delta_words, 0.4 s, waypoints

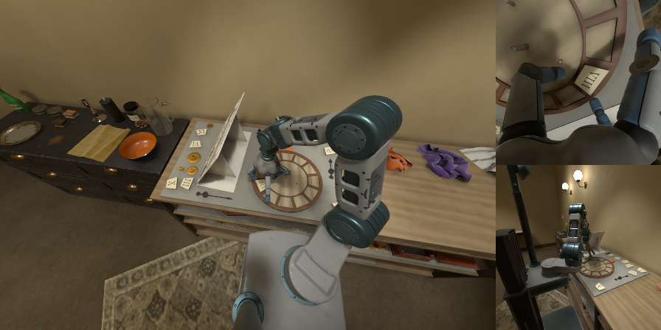R 78 671 400, 0 100 -2, -100 0 -6, 71, tips 0 -44 157, 118 0 143, 0 46 158, -118 0 143. Base. Head 10 55. Camera 1557, 0 82 57, 100 0 0

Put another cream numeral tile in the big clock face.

R right 59 up 4 away 78 cw 26 close 1t500500500i506500495m500498500r494500495 B500500500 E498500
